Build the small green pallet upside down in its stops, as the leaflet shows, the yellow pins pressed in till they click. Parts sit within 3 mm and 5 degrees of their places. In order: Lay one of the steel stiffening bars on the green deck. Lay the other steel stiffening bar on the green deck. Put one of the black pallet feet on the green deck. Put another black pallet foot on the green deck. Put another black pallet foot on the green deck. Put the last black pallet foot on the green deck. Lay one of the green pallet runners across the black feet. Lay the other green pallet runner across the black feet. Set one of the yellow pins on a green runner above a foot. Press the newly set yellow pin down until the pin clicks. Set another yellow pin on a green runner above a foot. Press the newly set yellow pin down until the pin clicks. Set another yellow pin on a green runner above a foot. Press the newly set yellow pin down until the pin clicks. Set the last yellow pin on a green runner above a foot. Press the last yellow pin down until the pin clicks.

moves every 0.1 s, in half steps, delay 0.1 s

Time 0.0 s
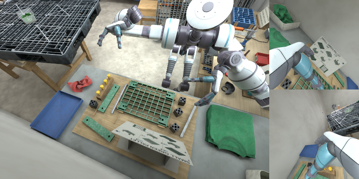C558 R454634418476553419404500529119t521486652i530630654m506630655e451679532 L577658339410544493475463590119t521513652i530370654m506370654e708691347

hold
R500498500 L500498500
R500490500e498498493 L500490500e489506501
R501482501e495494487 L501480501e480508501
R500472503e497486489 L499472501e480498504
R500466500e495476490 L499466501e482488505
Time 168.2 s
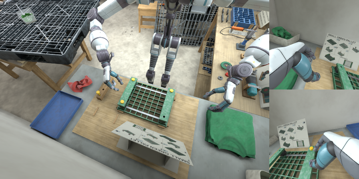C558 R458696379566567466454501411024t521528653i522588655m508554593e408649530 L610686336430571494490499600060t521482653i530402655m506401655e721592429

R391510507500510500500
R390510505500510500500
R390514505501512502500
R393520506501512502500
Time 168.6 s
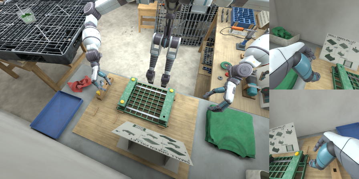C558 R434698380563567461447501415024t521528653i522588655m508554593e404639534 L610686336430571494490499600060t521482653i530402655m506401655e721592429

R401524505500512500500
R415526504500510500500
R439526503500508500500
R460520501
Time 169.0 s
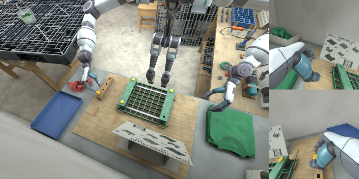C558 R414703381560567457441501419024t521528653i522588655m508554593e403636535 L610686336430571494490499600060t521482653i530402655m506401655e721592429

R481512501
R494506502501502502500
hold
R500500500
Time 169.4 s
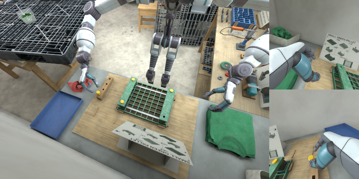C558 R411705381559567456439501420024t521528653i522588655m508554593e404638535 L610686335430571494490499600060t521482653i530402655m506401655e721592429

hold
R503506497
R509512494
R515522490
R520528486
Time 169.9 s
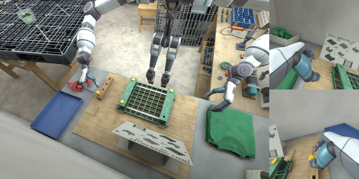C558 R411706380559568456439501420024t521528653i522588655m508554593e404638534 L610686336430571494490499600060t521482653i530402655m506401655e721592429

R520528486
R513520488
R506510493
hold
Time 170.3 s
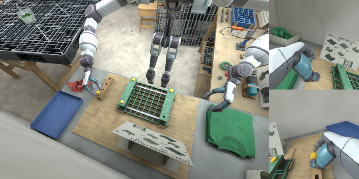C558 R415712377559568456439501420024t521528653i522588655m508554593e406643531 L610686335430571494490499600060t521482653i530402655m506401655e721592429

hold
hold
Rt500504500i500495500
Rt500506500i500494500
Ri501494500
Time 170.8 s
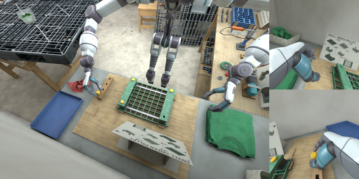C558 R415712377559568456439501421020t521530653i522586655m508554593e406644531 L610686336430571494490499600060t521482653i530402655m506401655e721592429

Rt500505500i501494500
Rt500504500i501494500
Rt500504500i501494500
Rt500502499i500496499
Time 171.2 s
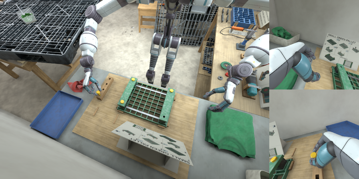C558 R415712377559568456439501421013t522534654i523580655m508555593e406643531 L610686336430571494490499600060t521482653i530402655m506401655e721592429

Rt501507498i501492498m500500497
Rt501513496i502488496m500499496
hold
R500496500t501514497i502487496m500500496
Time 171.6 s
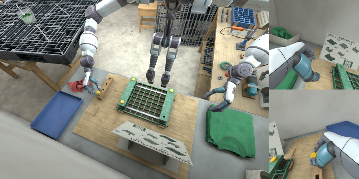C558 R415712377559568456439501421011t522535653i524578655m509554590e406643531 L610686336430571494490499600060t521482653i530402655m506401655e721592429

R500490500m500500496
R500478500m500500496
R500464500m500500496
R501448497
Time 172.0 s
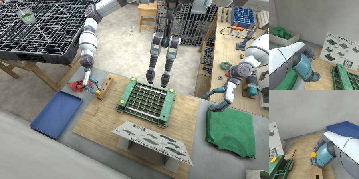C558 R415709377559568456439501421010t521536653i524578655m509554585e405641532 L610686335430571494490499600060t521482653i530402655m506401655e721592429

R503438497m500500496
R510432494
R525434488m500501497
R546438481
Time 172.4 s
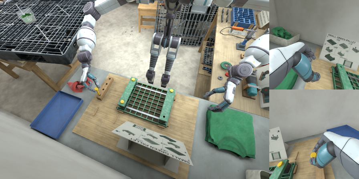C558 R417695376559568456439501421010t521536653i524578655m509554581e403636533 L610686336430571494490499600060t521482653i530402655m506401655e721592429

R568444471e500508483
R585454464
R596464460
R599472456
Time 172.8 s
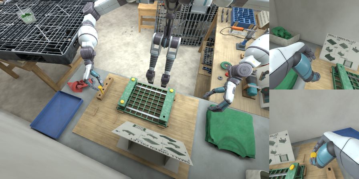C558 R432685370559568456439501421011t521536653i524578655m509555579e405642528 L610686336430571494490499600060t521482653i530402655m506401655e721592429

R601478455
R603482457
R603484457e536560438
R603488455e538558433
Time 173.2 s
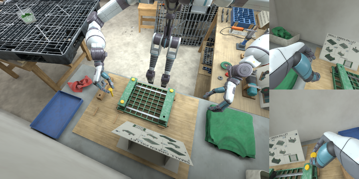C558 R451681362559568456439501421011t521536653i524578655m509555579e410653519 L610686336430571494490499600060t521482653i530402655m506401655e721592429

R603490457e543558431
R603496457e549560429
R603490455e553554427
R603494457e556550426
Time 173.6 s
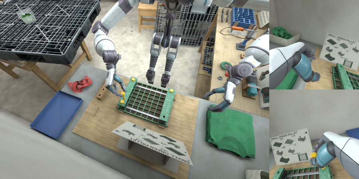C558 R475678351559568456439501421011t521536653i524578655m509555579e422668500 L610686335430571494490499600060t521482653i530402655m506401655e721592429

R603496457e559546427
R603498457e563544425
R603500457e565540427
R603504457e569536429
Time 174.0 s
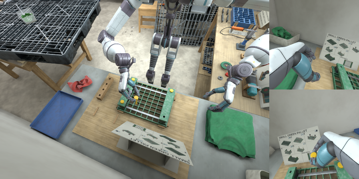C558 R498678341559568456439501421011t521536653i524578655m509555579e435677484 L610686336430571494490499600060t521482653i530402655m506401655e721592429

R603502457t502514497m500501499e571532431
R603506457e575528434
R603512457498500501500e576526437
R598514459e575522444
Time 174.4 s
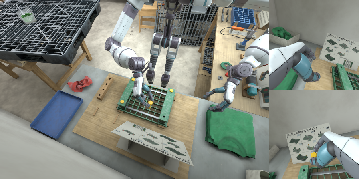C558 R517679333559568456439501421011t522536653i524578655m509556579e447682472 L610686336430571494490499600060t521482653i530402655m506401655e721592429

R587522465e570520455
R571524472e558516468
R549524483
R526516490
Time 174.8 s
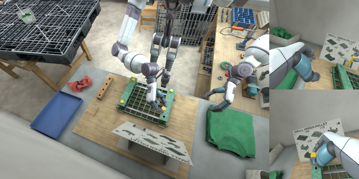C558 R537684325559568456439500420011t522536653i524578655m509556579e463686461 L610686335430571494490499600060t521482653i530402655m506401655e721592429

R511506496
R502500499
hold
hold
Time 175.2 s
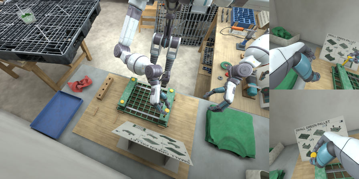C558 R539685324559568455439500421011t522536653i524578655m509556579e465687461 L610686336430571494490499600060t521482653i530402655m506401655e721592429

R498502501504500499500
R497506499506500498500
R497506499504500499500
R498508501
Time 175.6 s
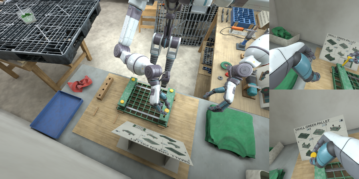C558 R539686324559568457439503421011t522536653i524578655m509556579e465687461 L610686336430571494490499600060t521482653i530402655m506401655e721592429

R498512501502500499500
R500518500
R500522500t503514496
R500526500
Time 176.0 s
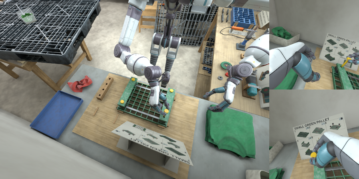C558 R539689324560568458439504421011t522536653i524578655m509556579e465687461 L610686336430571494490499600060t521482653i530402655m506401655e721592429

R500530500
R502534499e502504510
R502534499e499504509
R500532500
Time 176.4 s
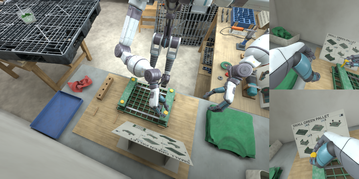C558 R539695324560568458439504421011t522536653i524578655m509556579e466689463 L610686335430571494490499600060t521482653i530402655m506401655e721592429

R499522503
hold
R500502500
hold
Rt501510498i501490498
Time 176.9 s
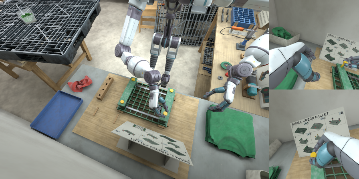C558 R539699324560568457439504421011t523536653i524578655m509556579e466689465 L610686336430571494490499600060t521482653i530402655m506401655e721592429

Rt500503499i500497499
Rt500499500i500501500
hold
Ri500501500
Rt500499500
R500500500t500497500i500503500
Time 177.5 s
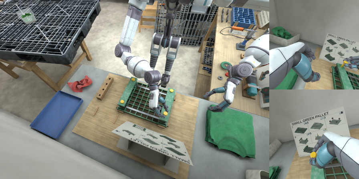C558 R539699324560568458439504421014t523534653i524580655m509556579e466690465 L610686336430571494490499600060t521482653i530402655m506401655e721592429

Rt499494500i499507500m500499504
Rm500498509
Rt499498500i499503500m500498509
R500496500t499501500m500499508
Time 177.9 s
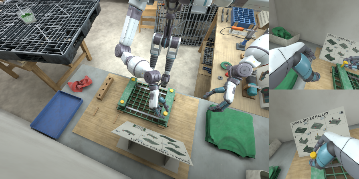C558 R539699324560568458439504421021t522529653i523586655m509555583e466690465 L610686336430571494490499600060t521482653i530402655m506401655e721592429

R500482500m500500503
R501468502m500500503
R508470510m500500503
R514484518
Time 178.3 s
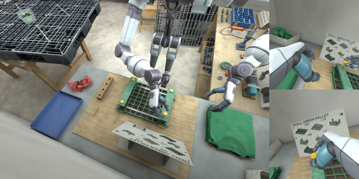C558 R539695324560568458439504421020t521530653i523587655m509554590e466689464 L610686335430571494490499600060t521482653i530402655m506401655e721592429

R519496527m500501502
R519500527e501508514
R514508518
R504516505
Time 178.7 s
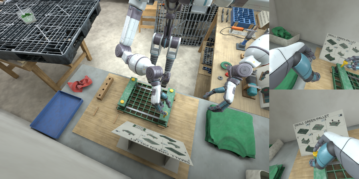C558 R543693329560568458439504421020t521530653i523587655m509554593e467690466 L610686336430571494490499600060t521482653i530402655m506401655e721592429

R499524498
R499532498i499500500
R499536498i498501500
R499534498
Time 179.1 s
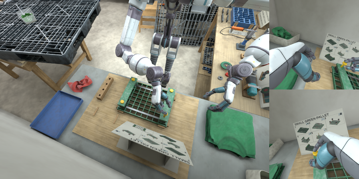C558 R543696329560568457439503420019t521530653i524584655m509554593e468691468 L610686336430571494490499600060t521482653i530402655m506401655e721592429

R497532499i497504500
hold
Ri495505501
R500520496i496505501
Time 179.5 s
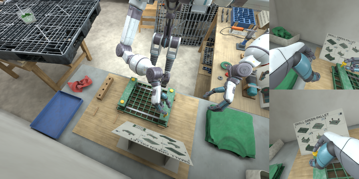C558 R543699330560568456439502420019t521530653i524584654m509555593e468692469 L610687336430571494490499600060t521482653i530402655m506401655e721593429

Ri496504501
Ri497504500
R500510500
R499516498
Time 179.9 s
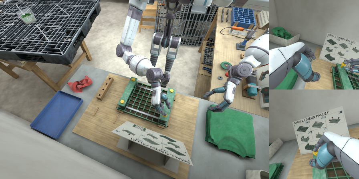C558 R543699329560568457439503420021t521530653i522587655m509555593e468692469 L610686336430571494490499600060t521482653i530402655m506401655e721592429

R497522499
R497532499e497502503
R497540499e500502504
R499540498
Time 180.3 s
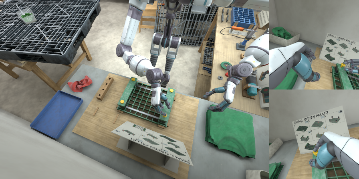C558 R543701329560568457439502420021t521530653i522587654m509555593e468692469 L610686336430571494490499600060t521482653i530402655m506401655e721592429

R499536498
R499536498
R499532496i497502501
hold
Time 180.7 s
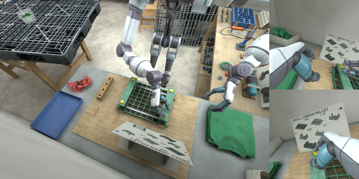C558 R543706329560568457439502420020t521530653i522586654m509555593e468693471 L610686336430571494490499600060t521482653i530402655m506401655e721592429

Ri497504501
R501520497
hold
R501518497i497505501
R499510496504500500500i497506501
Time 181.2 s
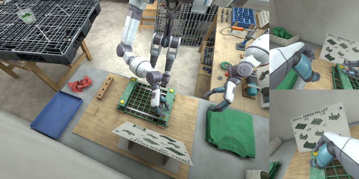C558 R543706329559567456439502421019t521530653i523585655m509555593e469694471 L610686336430571494490499600060t521482653i530402655m506401655e721592429

R497502493
R488498481
R480496471502500499500
R481506475500500500500i497504500e490488485
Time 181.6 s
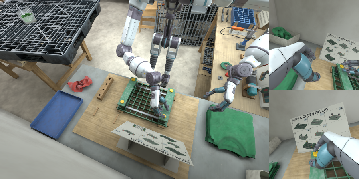C558 R541706327559568457439502421022t521530653i522589656m509555593e469693469 L610686336430571494490499600060t521482653i530402655m506401655e721592429

R488518487i500498499
R494522496i500496499
R497518499i501496499
R500512500
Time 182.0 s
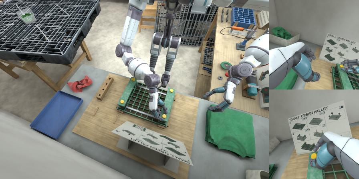C558 R539709324559568457439502421021t521530653i522588655m509555593e467692468 L610686335430571494490499600060t521482653i530402655m506401655e721592429

hold
hold
Rt499503500i500496500
Rt499505500i500495500
Ri499500500
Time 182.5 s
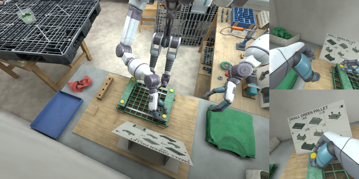C558 R539709324559568457439503421019t523531654i523586655m509555593e468692468 L610686336430571494490499600060t521482653i530402655m506401655e721592429

Rt499505500
Rt499501499i501496499
Rt498505498i501491498m500500498
Rt499509497i502487497m500499496
Rt499510497i502486497
